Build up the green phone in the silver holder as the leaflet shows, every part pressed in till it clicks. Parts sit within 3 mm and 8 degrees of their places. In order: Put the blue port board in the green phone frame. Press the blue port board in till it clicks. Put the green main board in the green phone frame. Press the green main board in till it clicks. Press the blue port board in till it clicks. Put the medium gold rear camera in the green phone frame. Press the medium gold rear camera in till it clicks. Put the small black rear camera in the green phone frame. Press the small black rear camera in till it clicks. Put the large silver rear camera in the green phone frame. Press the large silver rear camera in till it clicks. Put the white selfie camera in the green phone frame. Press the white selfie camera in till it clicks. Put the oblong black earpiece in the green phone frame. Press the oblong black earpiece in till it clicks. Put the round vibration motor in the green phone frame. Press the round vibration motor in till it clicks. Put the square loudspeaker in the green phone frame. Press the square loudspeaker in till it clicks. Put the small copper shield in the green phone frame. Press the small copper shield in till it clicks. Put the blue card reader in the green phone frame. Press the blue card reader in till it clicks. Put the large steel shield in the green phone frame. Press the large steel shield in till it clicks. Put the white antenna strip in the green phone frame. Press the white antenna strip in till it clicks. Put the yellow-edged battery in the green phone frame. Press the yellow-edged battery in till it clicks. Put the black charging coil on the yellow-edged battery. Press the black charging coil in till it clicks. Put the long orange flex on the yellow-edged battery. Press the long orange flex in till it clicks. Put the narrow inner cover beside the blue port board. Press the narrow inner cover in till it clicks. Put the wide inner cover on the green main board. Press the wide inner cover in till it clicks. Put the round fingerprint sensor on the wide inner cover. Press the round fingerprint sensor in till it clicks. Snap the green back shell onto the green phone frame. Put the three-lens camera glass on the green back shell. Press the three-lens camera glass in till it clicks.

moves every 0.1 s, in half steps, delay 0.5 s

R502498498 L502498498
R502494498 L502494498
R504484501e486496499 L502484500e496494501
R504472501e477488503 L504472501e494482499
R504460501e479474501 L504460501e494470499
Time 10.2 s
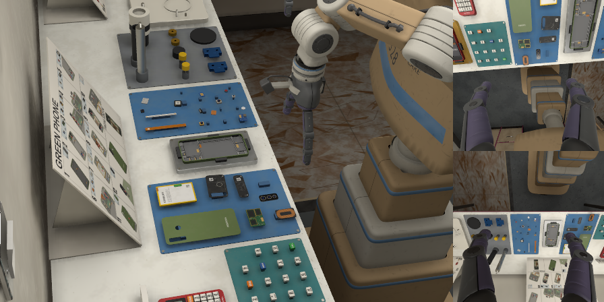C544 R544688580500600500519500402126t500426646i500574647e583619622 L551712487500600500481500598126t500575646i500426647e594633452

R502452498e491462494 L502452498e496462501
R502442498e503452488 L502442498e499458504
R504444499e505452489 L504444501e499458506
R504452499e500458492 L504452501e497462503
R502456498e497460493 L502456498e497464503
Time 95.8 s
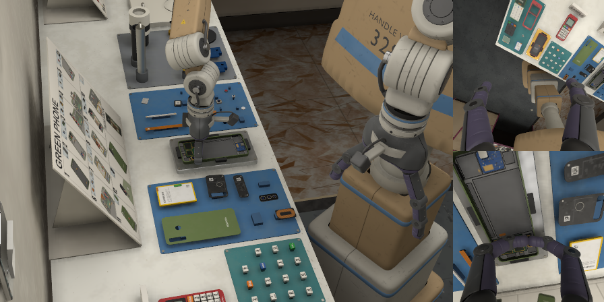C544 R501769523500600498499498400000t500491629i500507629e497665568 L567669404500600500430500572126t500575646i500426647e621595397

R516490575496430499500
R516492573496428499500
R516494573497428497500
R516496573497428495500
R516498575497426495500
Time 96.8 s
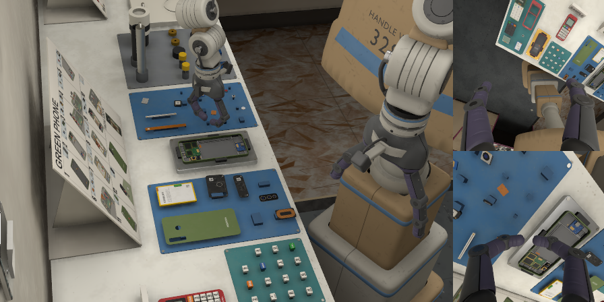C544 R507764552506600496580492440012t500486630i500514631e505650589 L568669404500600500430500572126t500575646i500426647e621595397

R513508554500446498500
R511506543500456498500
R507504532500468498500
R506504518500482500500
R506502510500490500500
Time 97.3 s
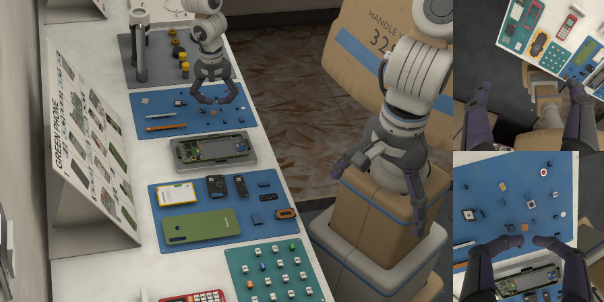C544 R511765571512599500599488501012t500486630i500514631e508644593 L568669404500600500430500572126t500575646i500426647e621595397

R503500505
hold
hold
hold
hold
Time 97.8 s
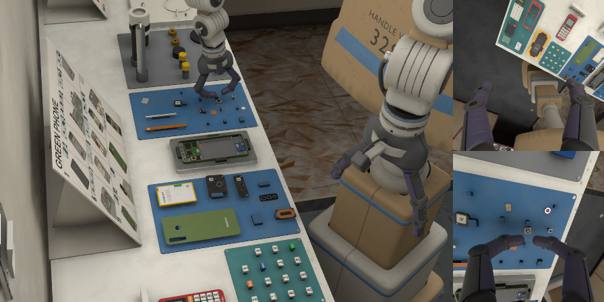C544 R513767581513599504593486535012t500486630i500514631e509644594 L568669404500600500430500572126t500575646i500426647e621595397

R504508499
R504520499502498500500
R504522499
R502516498
R502510498
R502504500
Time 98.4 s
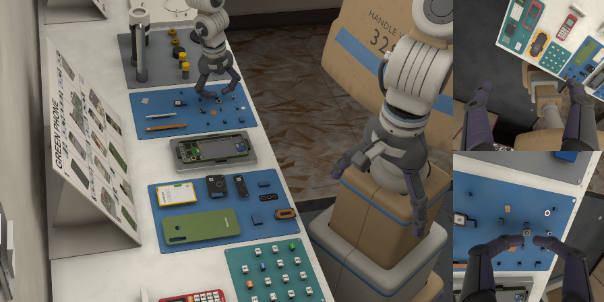C544 R513768582513599505592486536012t500486630i500514631e509644594 L568669404500600500430500572126t500575646i500426647e621595397

R502500500
hold
hold
Rt500506500i500495500
hold
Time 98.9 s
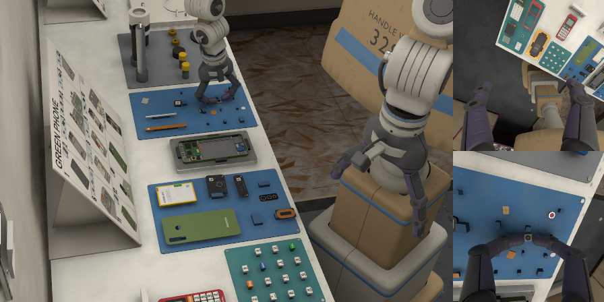C544 R513773582513599506592486537012t500486630i500514631e508649592 L568669404500600500430500572126t500575646i500426647e621595397

Ri500495500
Rt500500499i500497498
Rt500502498i500494496
Ri500493495
Rt500503498
hold
Ri500494497
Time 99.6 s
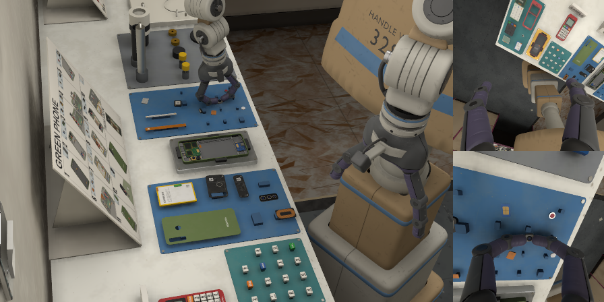C544 R513773582513599506592486537007t500489631i500513632e508649592 L568669404500600500430500572126t500575646i500426647e621595397

hold
hold
R502490500
R502480500
R502468498
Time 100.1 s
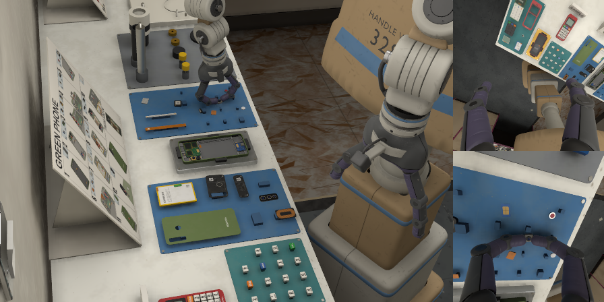C544 R513773582513599506592486537007t500488630i500512631e508649592 L568669404500600500430500572126t500575646i500426647e621595397

R501460496
R495464474500502502500
R487476448497504503500
R481482420497504505500
R472482395499506506500
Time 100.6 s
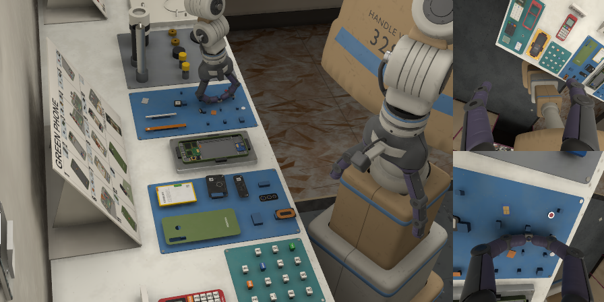C544 R513772582513599506592486537007t500488630i500512631e508648593 L568669404500600500430500572126t500575646i500426647e621595397

R467484382498506508500
R466490378498506508500e467546447
R467496374498506508500e461548434
R466500378498506508500e462550422
R471504391498506508500e468544423
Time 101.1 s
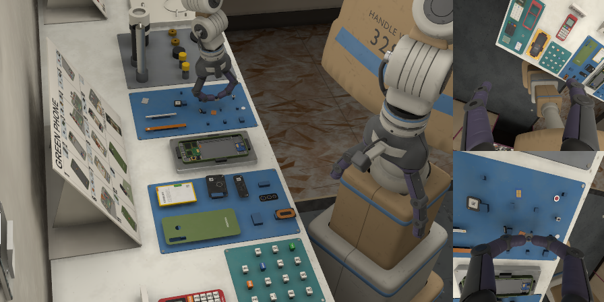C544 R511765572511599504593488535007t500488630i500512631e508645593 L568669404500600500430500572126t500575646i500426647e621595397

R478506407499506506500
R484506425499504506500
R489506448499504504500
R493504466
R496502483
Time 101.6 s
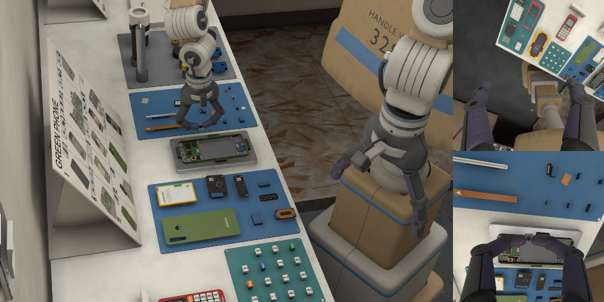C544 R501763540505600502595495530007t500488630i500512631e500656579 L567669404500600500430500572126t500575646i500426647e621595397

R500500492500500502500
hold
hold
hold
hold
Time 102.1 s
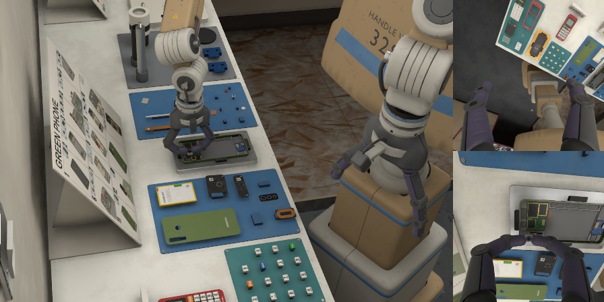C544 R496765523501600501597499526007t500488630i500512631e496663565 L568669404500600500430500572126t500575646i500426647e621595397

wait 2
R502504502
R502512502498498500500
R502512500
R502508500
hold
R502500500t500503499i500495497
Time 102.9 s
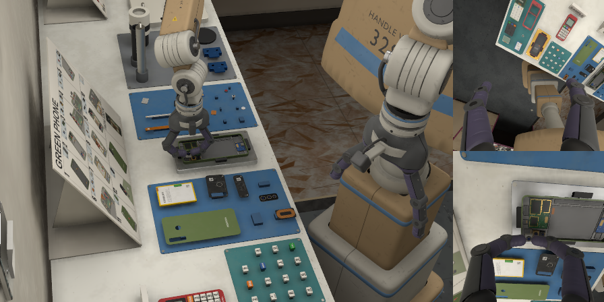C544 R495766521500600501597499526007t500488630i500512631e495663565 L568669404500600500430500572126t500575646i500426647e621595397

R502498498t500501500i500498499
Rt500499500i500501500
Rt500496500i500503500
Ri500504500
hold
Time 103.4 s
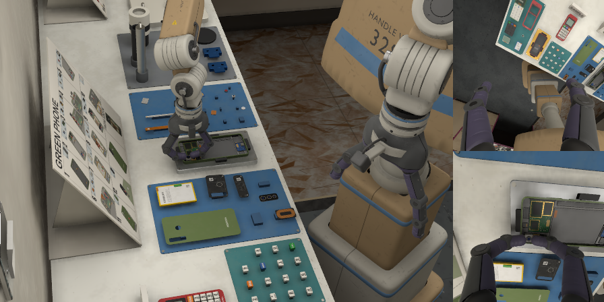C544 R495769522501600500596499527007t500488630i500512631e496665565 L568669404500600500430500572126t500575646i500426647e621595397

hold
Rt500499500i500502500
Rt500499500
R502494500i500502501
R502490500i500500501
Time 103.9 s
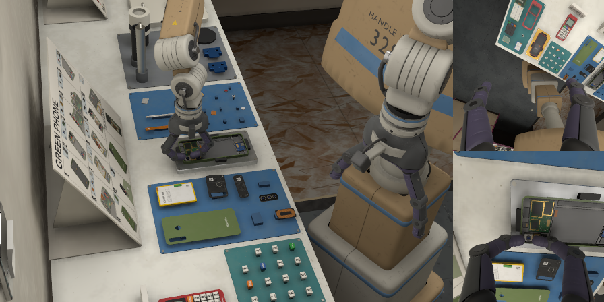C544 R495769522501600500596499527012t500486630i500514631e496665564 L567669404500600500430500572126t500575646i500426647e621595397

R502484500
R504480499t500505500i500494499
R505482495500502502500i500494499
R507488489i500494499
R507494489500502500500t500503500i500495500
R506496493500502500500t500503500i500495500
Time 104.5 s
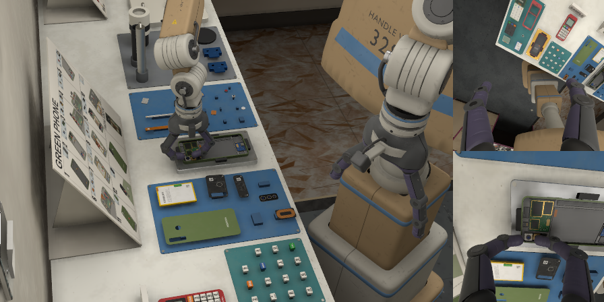C544 R495768522501600500596499527016t500484630i500517631e496664565 L568669404500600500430500572126t500575646i500426647e621595397

Rt500503500i500495500
Rt500504500i500495500
Rt500504500
Rt500500499i500498499
Rt500502498i500495497
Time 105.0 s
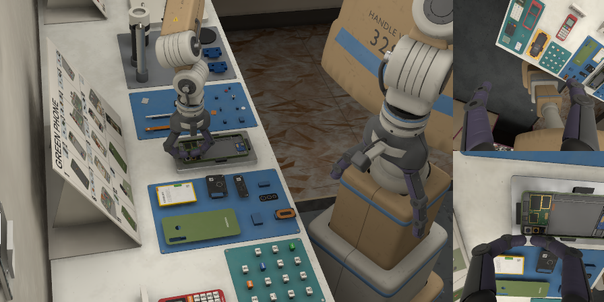C544 R496765520500600500597500526004t500489630i500509631e495664564 L568669404500600500430500572126t500575646i500426647e621595397

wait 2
R501508506
R497516514
R499516512
R501510504
R502508500502500500500
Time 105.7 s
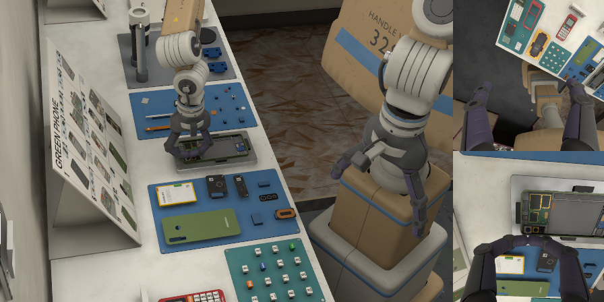C544 R496765520500600500597500525000t500492630i500505631e495664564 L568669404500600500430500572126t500575646i500426647e621595397

R502510500t500503499i500495498
R502512500i500494498
R504514501i500494498
R504514501
hold
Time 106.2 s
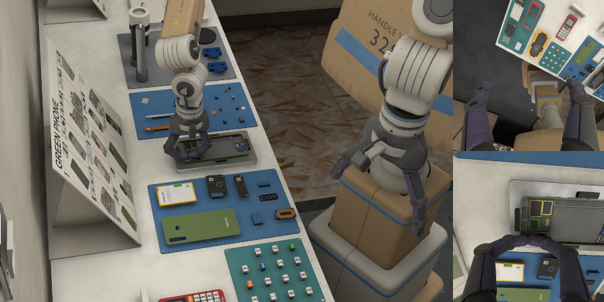C544 R495769522500600500597500525000t500492630i500505630e496665565 L568669405500600500430500572126t500575646i500426647e621595397

hold
R504506501i500495500
R504498501t500498501i500501501
R504488501t500494502i500507502
R505478505500504500500i500508502
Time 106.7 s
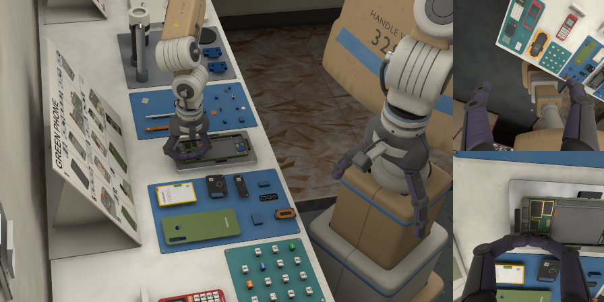C544 R495770522500600500597500525000t500493628i500505628e496666564 L568669404500600500430500572126t500575646i500426647e621595397

R513474523500516500500
R522478546500532500500
R533482571500550500500i500501500
R541484591500564500500
R547488603500572500500
R548492607500574500500
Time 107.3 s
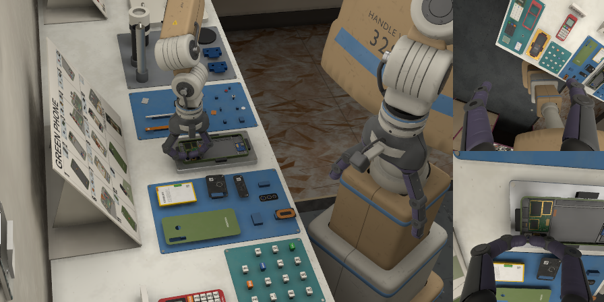C544 R495768522500600500597500524006t500488630i500510630e496665565 L567669404500600500430500572126t500575646i500426647e621595397

R549494609498576500500
R549496609498578500500
R551500610500578500500
R548504605500574500500
R544506598500568500500
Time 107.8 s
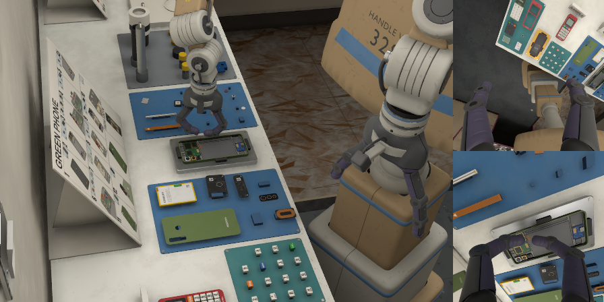C544 R504764541500600501598500478010t500486630i500513631e501657581 L568669405500600500430500572126t500575646i500426647e621595397

R535508582500558500500
R527508563500544502500
R521506546498532502500
R516504528498520500500
R511502517500512500500
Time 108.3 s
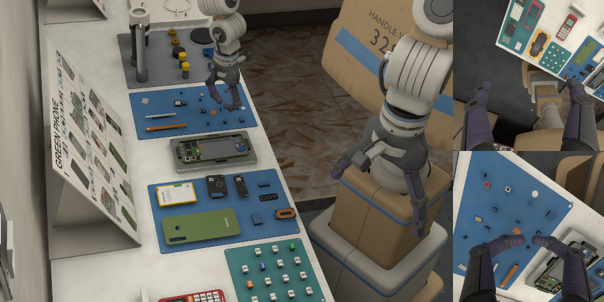C544 R517764570500600501561500420010t500486630i500513631e509643594 L568669404500600500430500572126t500575646i500426647e621595397

hold
hold
hold
hold
hold
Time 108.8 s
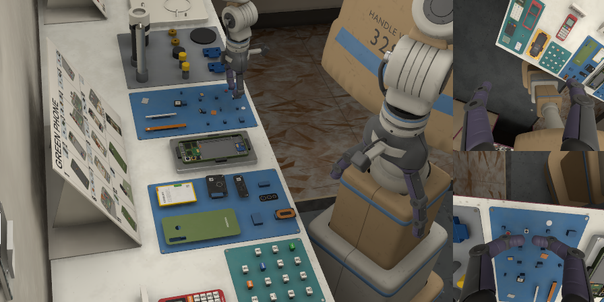C544 R523767585500600500527500404010t500486630i500513631e511642596 L568669404500600500430500572126t500575646i500426647e621595397

R502508498500502500500
R502518498
R502518498
R502514498
R502508500
R504504501
hold
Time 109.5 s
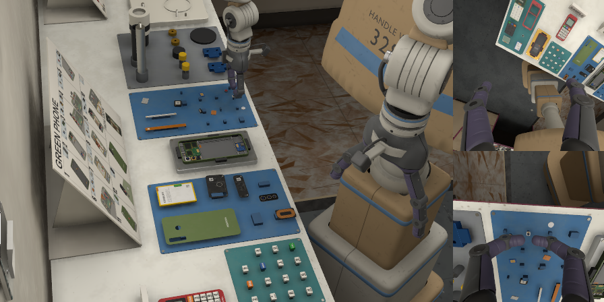C544 R523768586500600500525500403010t500486630i500513631e511643596 L568669404500600500430500572126t500575646i500426647e621595397

hold
Rt500505500i500495500
hold
Rt500505500i500495500
Rt500504500i500495500
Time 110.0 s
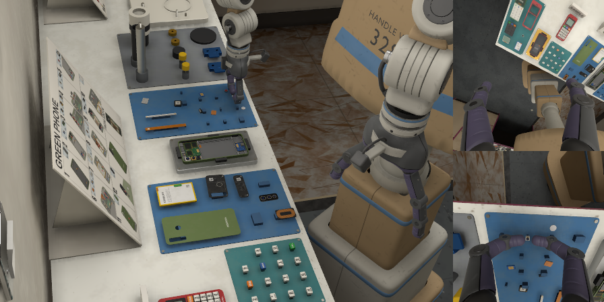C544 R523772586500600500524500403010t500486630i500513631e510647595 L568669404500600500430500572126t500575646i500426647e621595397

Rt500500499i500497498
Rt500502498i500494496
hold
Rt500504498i500494497
hold
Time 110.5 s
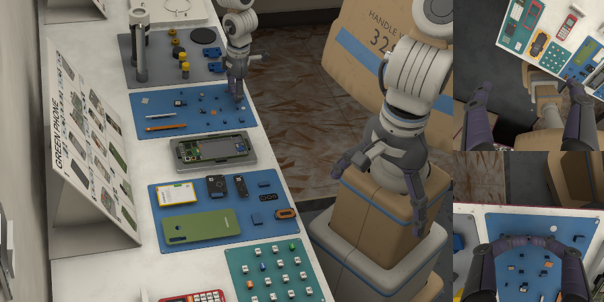C544 R523771586500600500524500403002t500491630i500509631e510647595 L568669404500600500430500572126t500575646i500426647e621595397

hold
R502490500
R502482500
R502476498
R501476494
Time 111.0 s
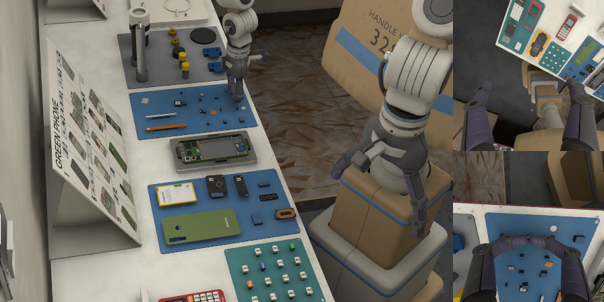C544 R523771586500600500524500403002t500490630i500508631e510647595 L568669404500600500430500572126t500575646i500426647e621595397

R492478480
R481480459498500500500
R468482433494500499500
R461484418494500499500
R456486404494500499500
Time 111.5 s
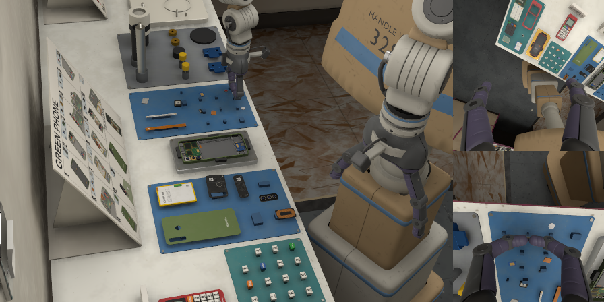C544 R523768586500600500524500403001t500491630i500508631e511644596 L568669404500600500430500572126t500575646i500426647e621595397

R452490401494500499500
R451492397492500498500
R451494397492500498500
R453500399494498499500e471546455
R453502399494498499500e467544446
